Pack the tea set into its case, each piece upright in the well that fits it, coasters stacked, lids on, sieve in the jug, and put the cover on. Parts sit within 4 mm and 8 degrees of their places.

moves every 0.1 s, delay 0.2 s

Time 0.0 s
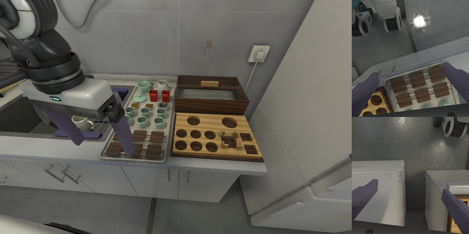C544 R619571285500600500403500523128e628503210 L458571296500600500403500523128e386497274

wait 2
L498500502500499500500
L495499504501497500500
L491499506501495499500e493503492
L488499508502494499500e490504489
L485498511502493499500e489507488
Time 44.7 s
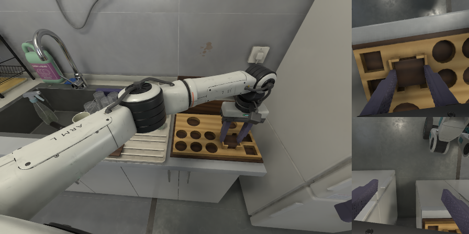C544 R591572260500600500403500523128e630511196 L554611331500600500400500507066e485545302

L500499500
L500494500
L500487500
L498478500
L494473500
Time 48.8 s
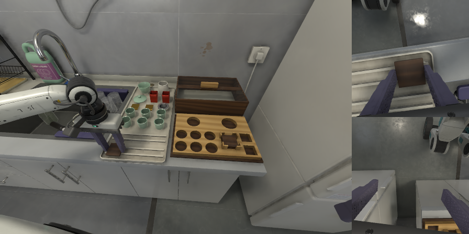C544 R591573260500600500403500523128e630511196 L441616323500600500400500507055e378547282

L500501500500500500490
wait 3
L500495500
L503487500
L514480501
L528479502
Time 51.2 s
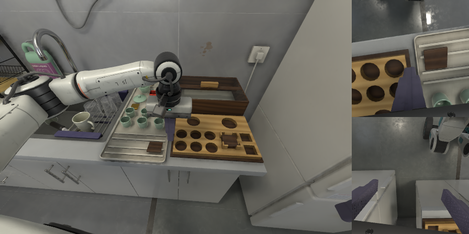C544 R591572260500600500403500523128e630511196 L496603327500600500400500506000e423547313

L483507502493500500540
L475511502490500501540
L472512502488500501540
L473511502489500500540
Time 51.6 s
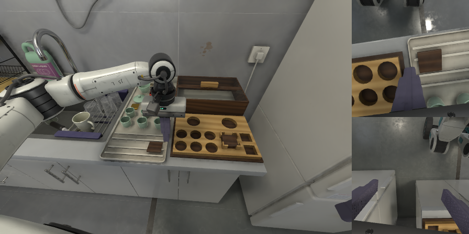C544 R591572260500600500403500523128e630511196 L489606327499599489400500506014e419549312

L480508501492500500528
L488505500495500501500
L495502500497500501500
hold
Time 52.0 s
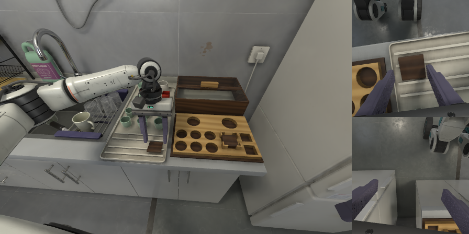C544 R591572260500600500403500523128e630511196 L480609328499597477400501506064e414551310

L500500500
hold
L500501500
L500506499501500500500
L500512498
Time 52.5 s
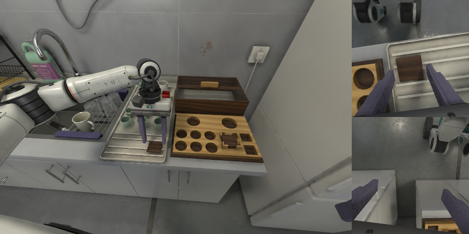C544 R591572260500600500403500523128e630511196 L480610328499597476400500506064e414551310

L500515497
L500514496500500500460
L500509497500500500460
L500503500501500500460
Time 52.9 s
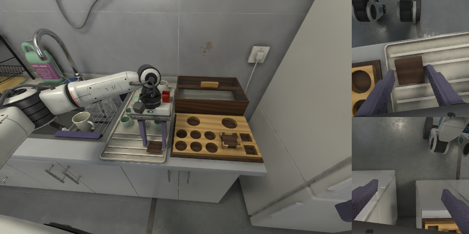C544 R591572260500600500403500523128e630511196 L480615327499597476400500506064e414553309

hold
L500500500500500500460
L500500500500500500490
L500500500500500500490
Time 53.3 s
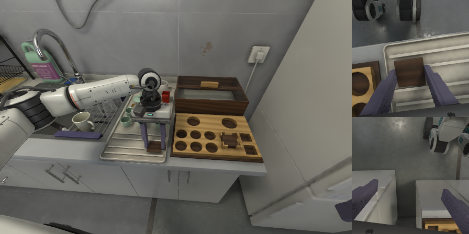C544 R591572260500600500403500523128e630511196 L480616326499597477400500506055e413554309

L501500500500500500490
hold
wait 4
L500494500
L500487500
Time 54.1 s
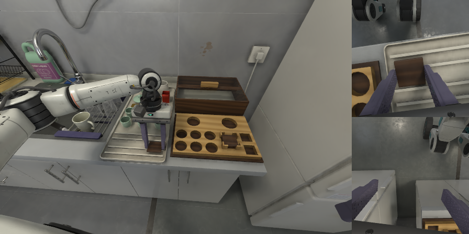C544 R591572260500600500403500523128e630511196 L480616326499597477400500506055e414554309

L502479500
L508474500
L522476500502500500500
L535483502503500500500
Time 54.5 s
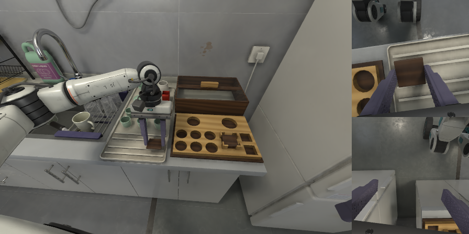C544 R591572260500600500403500523128e630511196 L482608326499597477400500506055e415550310

L544490503504500500500
L549494503505500500500
L551495503506500499500
L551496503505500499500
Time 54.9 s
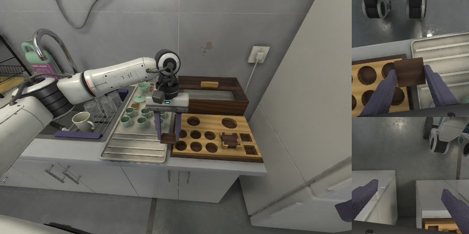C544 R591572260500600500403500523128e630511196 L500603328498598483400499506055e431547314

L551496503505500499500
L551496503506500499500
L551495503506500499500
L551495503505500499500
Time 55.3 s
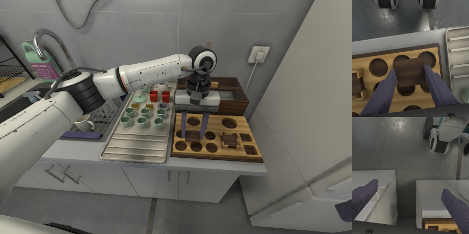C544 R591572260500600500403500523128e630511196 L522601329499599490400499506055e451544315

L551496503506500499500
L551497504506501499500
L545502504505501499500
L537507503504500498500
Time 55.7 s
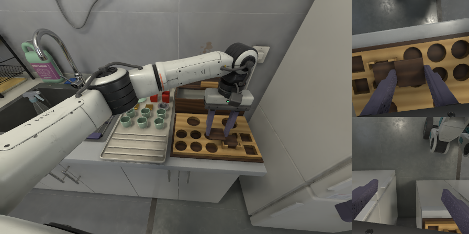C544 R591572260500600500403500523128e630511196 L544599330499600497400499507055e474540309

L521511502503500499500
L508512501502500499500
L502508501
hold
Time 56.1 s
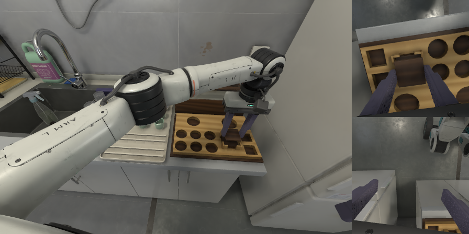C544 R591572260500600500403500523128e630511196 L554603331500600501400500507055e485540303

hold
hold
L499504500
L499508500
L500510500
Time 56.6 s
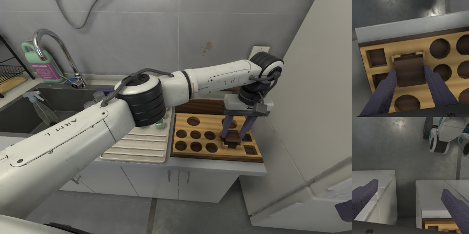C544 R591572260500600500403500523128e630511196 L554604331500600501400500507055e484541303

L501510500
L501510499
L500508500
hold
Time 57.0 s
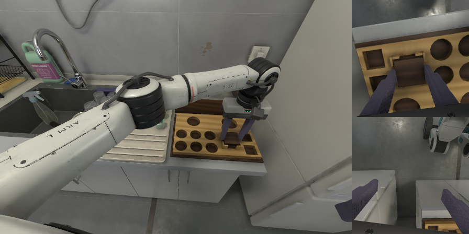C544 R591572260500600500403500523128e630511196 L554608331500600501400500507055e484543303

hold
L500500500
hold
L500500500500500500511
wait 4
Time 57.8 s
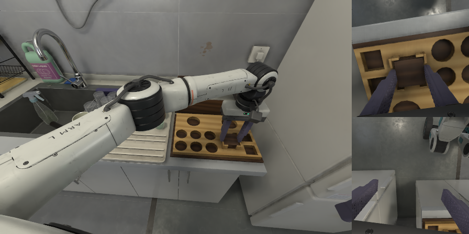C544 R591572260500600500403500523128e630511196 L554609331500600501400500507055e484543303

hold
L500499500
L500494500
L499487500
L493478502
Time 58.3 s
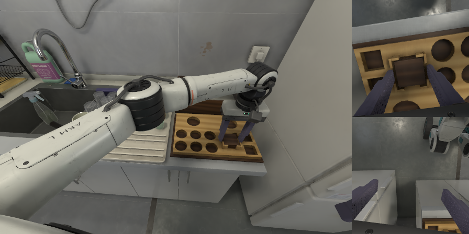C544 R591572260500600500403500523128e630511196 L554609331500600501400500507066e484543303

L484475505500501500492
L470483511500502500500
L457493515499503500500
L450500517499503500500
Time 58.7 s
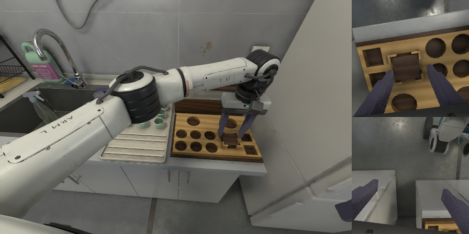C544 R591572260500600500403500523128e630511196 L549600333500600502400500508066e476539308

L448504517499503501500
L448505517499504501500
L448504517499504501500
L448504518499503500500
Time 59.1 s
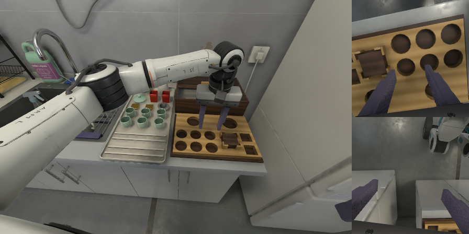C544 R591572260500600500403500523128e630511196 L528600340500600501401500513058e454541315

L448504518499503500500
L448504517500503501500
L449504517500503501500
L452504516499503501500
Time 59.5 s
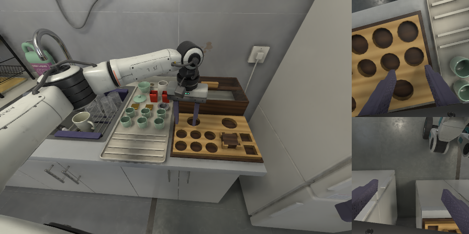C544 R591572260500600500403500523128e630511196 L505602348501600501402501518058e434542315

L457503515499503501500
L469502511
L481501506500501500500
L491501503
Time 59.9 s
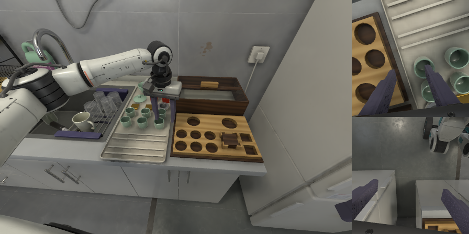C544 R591572260500600500403500523128e630511196 L485603354500600500403500522058e422543313

hold
L500500500
hold
L500500500
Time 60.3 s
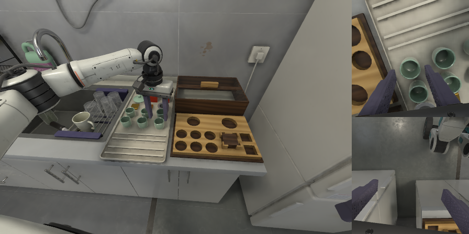C544 R591572260500600500403500523128e630511196 L482604355501600500403501523058e420543312

L500504500
L501509500500500501500
L501515500
L501518500
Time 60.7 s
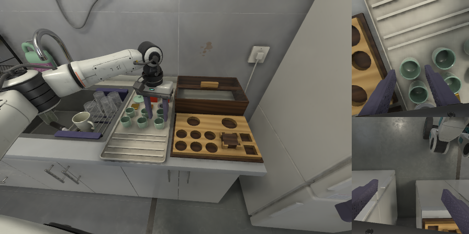C544 R591572260500600500403500523128e630511196 L482606355500600500403500523058e420543313

L500516500
L500512500501500500460
L500507500500500500460
L500503500500500500460
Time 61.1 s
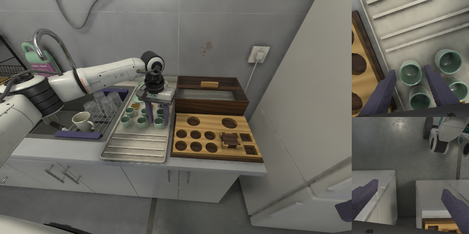C544 R591572260500600500403500523128e630511196 L482612355499600500403499523058e420546312

L500501500500500500460
L500500500500500500490
L499500500500500500490
L500500500500500500490
hold
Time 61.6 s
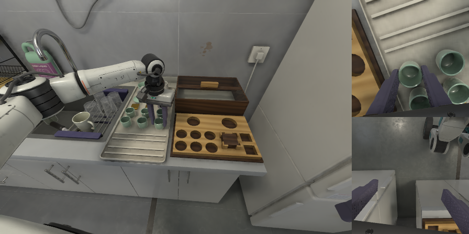C544 R591572260500600500403500523128e630511196 L482613355499600500403499523044e420547312

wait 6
L500495500
L500488500
L502478499
L506473496500502500500
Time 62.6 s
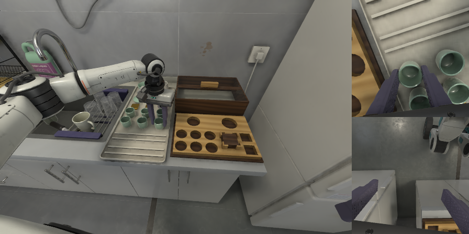C544 R591572260500600500403500523128e630511196 L482611355499600500403499523044e420546312

L518477489500506500500
L531484482500510500500
L539491478500513501500
L543496475500515500500
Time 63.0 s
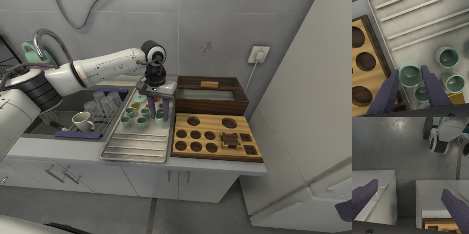C544 R591572260500600500403500523128e630511196 L487602352500600500404500529044e425542314

L544499474499515500500
L544499475500515500500
L544498475500514500500
L545498474500514499500
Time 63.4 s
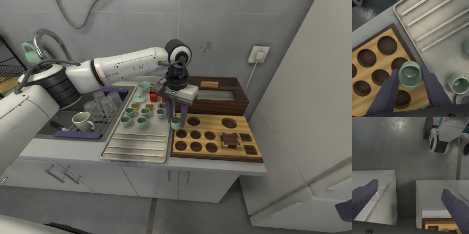C544 R591572260500600500403500523128e630511196 L506600341499600500413499549044e439541316

L544498475500515499500
L543500476500514500500
L537505479500512500500
L529510483500510499500
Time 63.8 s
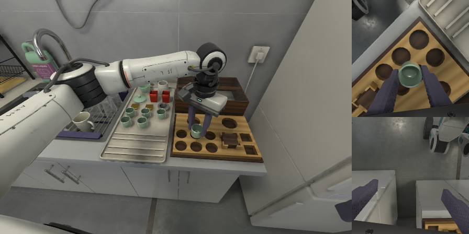C544 R591572260500600500403500523128e630511196 L526599330499600501426499567044e455540314

L516513491
L505512497
L500507499500500500500
hold
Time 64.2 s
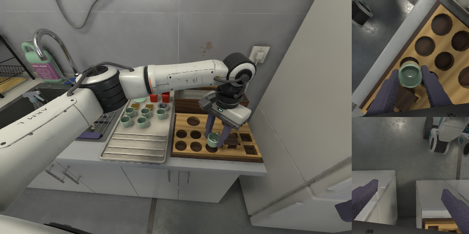C544 R591572260500600500403500523128e630511196 L536604325499600501434499575044e462542313

L500500500
hold
L500501500
L500505500
L500509501500501499500
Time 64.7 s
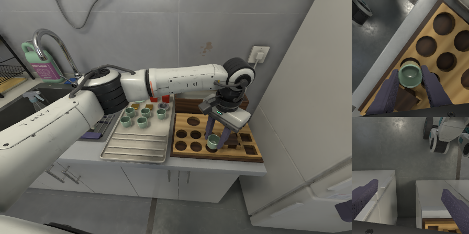C544 R591572260500600500403500523128e630511196 L536605324499600501434499575044e462542313

L500511501
L500511500
L500511500
L501510500
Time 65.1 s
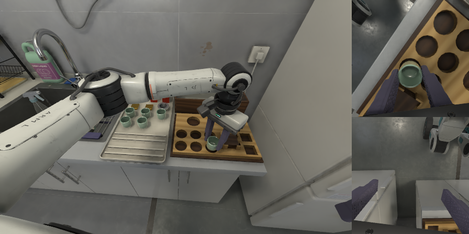C544 R591572260500600500403500523128e630511196 L536609325500600501435500576044e462545313

hold
L500501500
hold
hold
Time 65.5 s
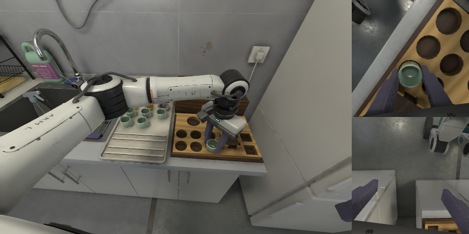C544 R591572260500600500403500523128e630511196 L536612325500600501435500576044e462546313

L500501500500500500511
hold
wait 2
L500496500
L500491500
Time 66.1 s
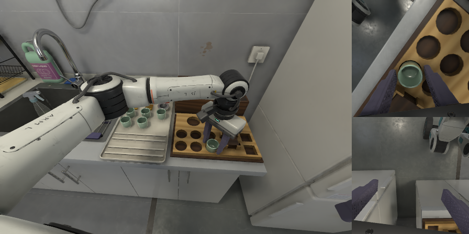C544 R591572260500600500403500523128e630511196 L536612325500600501435500576055e462546313

L500483500e501496500
L499475500500499500500e501490501
L493474505500496500503e495488502
L483478516500492500500
